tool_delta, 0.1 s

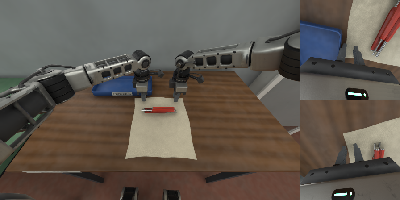R 135 428 395, 0 100 0, -1 0 -100, 22. L -34 426 395, 0 100 -1, -2 -1 -100, 22. Base. Head 3 49. Camera 1307, 0 75 66, 100 0 0

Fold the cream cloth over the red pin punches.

R500500509 L500500509500500500500 B500500500
